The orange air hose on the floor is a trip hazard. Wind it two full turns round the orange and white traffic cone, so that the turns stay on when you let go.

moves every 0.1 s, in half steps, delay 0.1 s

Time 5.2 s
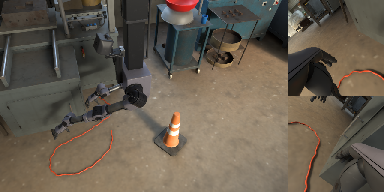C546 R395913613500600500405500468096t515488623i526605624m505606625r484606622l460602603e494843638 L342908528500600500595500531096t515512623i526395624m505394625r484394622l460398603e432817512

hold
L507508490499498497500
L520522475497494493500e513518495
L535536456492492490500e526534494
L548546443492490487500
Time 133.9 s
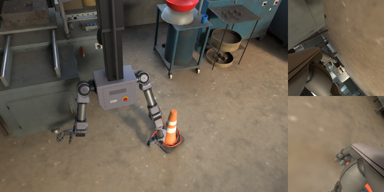C546 R548988548522597505403522501080t515499624i525594625m505594625r485594622l462592608e540860545 L342933521472515405593481470096t515512623i526395624m505394625r484394622l460398603e393861503

hold
hold
hold
R502500501
hold
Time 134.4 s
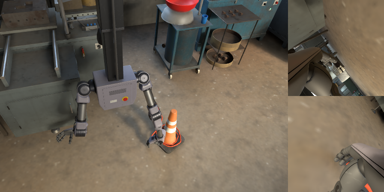C546 R547988548522598505402521503080t515499624i525594625m505594625r485594622l462592608e540860545 L342933521472515405593481470096t515512623i526395624m505394625r484394622l460398603e393861503

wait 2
R495500504499502502500
R491502506499504504500
R489502509501506506500
R487502508499506504500
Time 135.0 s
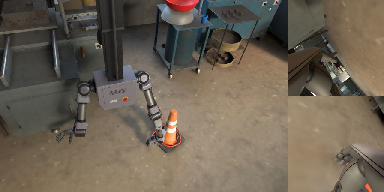C546 R545988549520598504402519505080t515499624i525594625m505594625r485594622l462592608e539861546 L342933521472515405593481470096t515512623i526395624m505394625r484394622l460398603e393861503

R487502505499506504500
R488502507499506504500
R488502507501504503500
R487502508501504503500
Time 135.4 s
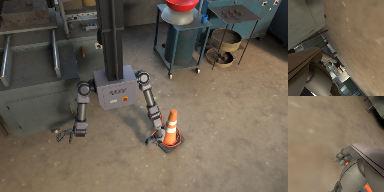C546 R543988551517599503402516509080t515499624i525594625m505594625r485594622l462592608e538862547 L342933521472515405593481470096t515512623i526395624m505394625r484394622l460398603e393861503

R487502508501506503500
R487502508501506503500
R487502508501506503500
R488502507499506504500
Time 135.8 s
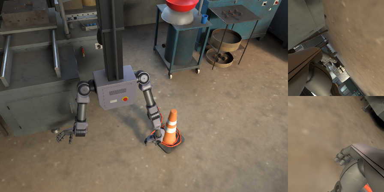C546 R540989553515599503402514513080t515499624i525594625m505594625r485594622l462592608e537862548 L342933521472515405593481470096t515512623i526395624m505394625r484394622l460398603e393861503

R488502507499506504500
R490502508501504503500
R489502509502504501500
R487500508501506503500
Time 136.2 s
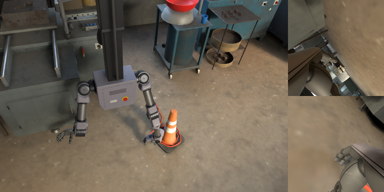C546 R537989554512599503402512517080t515499624i525594625m505594625r485594622l462592608e535863549 L342933521472515405593481470096t515512623i526395624m505394625r484394622l460398603e393861503

R487500508501506503500
R489502509501506503500
R489502509501506503500
R490500508501506503500
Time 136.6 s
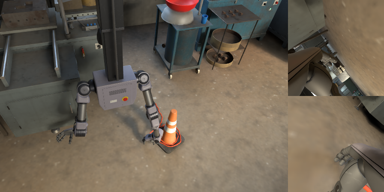C546 R534990556510599502403510522080t515499624i525594625m505594625r485594622l462592608e534864550 L342933521472515405593481470096t515512623i526395624m505394625r484394622l460398603e393861503

R492500504
hold
hold
hold
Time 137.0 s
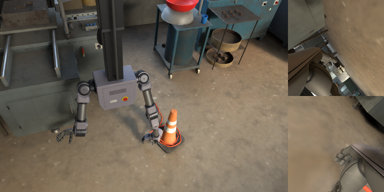C546 R533990557510600502403509524080t515499624i525594625m505594625r485594622l462592608e534864550 L342933521472515405593481470096t515512623i526395624m505394625r484394622l460398603e393861503

R497500501
R491500503
R488500504
R488500504
R485500504
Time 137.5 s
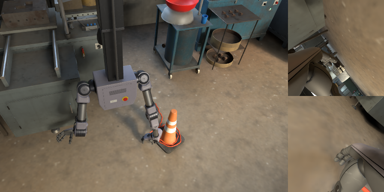C546 R531990557510600502403509524080t515499624i525594625m505594625r485594622l462592608e533863548 L342933521472515405593481470096t515512623i526395624m505394625r484394622l460398603e393861503

R485500504
R484500506
R482500505
R479498503
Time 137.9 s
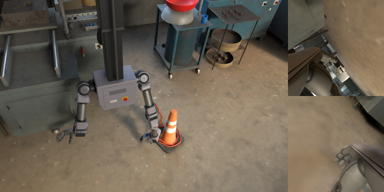C546 R528990559510600502403509524080t515499624i525594625m505594625r485594622l462592608e532863547 L342933521472515405593481470096t515512623i526395624m505394625r484394622l460398603e393861503

R476494500
R471490497
R467486495
R464476492
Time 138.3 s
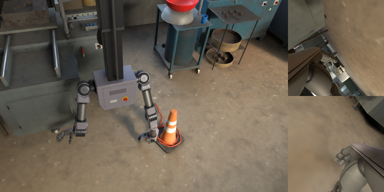C546 R522988559510600502403509524080t515499624i525594625m505594625r485594622l462592608e532861541 L342933521472515405593481470096t515512623i526395624m505394625r484394622l460398603e393861503

R458466494
R454452493
R451442493
R451432491
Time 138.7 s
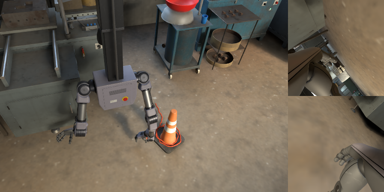C546 R513980557510599502403509524080t515499624i525594625m505594625r485594622l462592608e533853529 L342933521472515405593481470096t515512623i526395624m505394625r484394622l460398603e393861503

R450424492
R454418493
R456414494
R460420495
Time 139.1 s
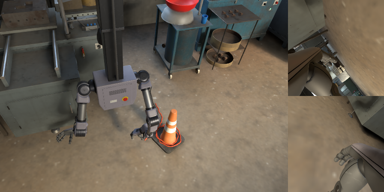C546 R502962555510599502403510524080t515499624i525594625m505594625r485594622l462592608e534841516 L342933521472515405594481470096t515512623i526395624m505394625r484394622l460398603e393861503

R463424494
R469434496
R475448498
R482464498
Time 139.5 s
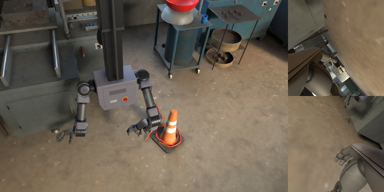C546 R495947554510599503403509524080t515499624i525594625m505594625r485594622l462592608e535832509 L342933521472515405594481470096t515512623i526395624m505394625r484394622l460398603e393861503

R489476498
R496488499
hold
hold
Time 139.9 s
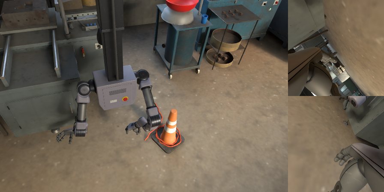C546 R493942554510600502403509524080t515499624i525594625m505594625r485594622l462592608e535830508 L342933521472515405593481470096t515512623i526395624m505394625r484394622l460398603e393861503

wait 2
R498500499
hold
R498500499
hold
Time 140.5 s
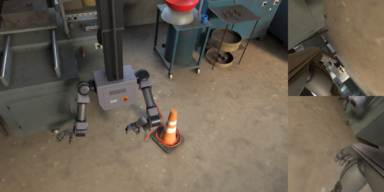C546 R492942554510600502403509524080t515499624i525594625m505594625r485594622l462592608e534830507 L342933521472515405593481470096t515512623i526395624m505394625r484394622l460398603e393861503

hold
hold
hold
hold
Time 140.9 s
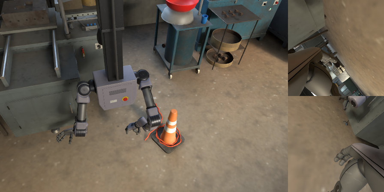C546 R492942554510600502403509524080t515499624i525594625m505594625r485594622l462592608e534830507 L342933521472515405593481470096t515512623i526395624m505394625r484394622l460398603e393861503

hold
hold
hold
hold
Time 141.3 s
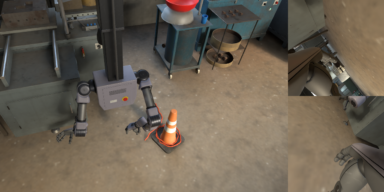C546 R492942554510600502403509524080t515499624i525594625m505594625r485594622l462592608e534830507 L342933521472515405593481470096t515512623i526395624m505394625r484394622l460398603e393861503

done
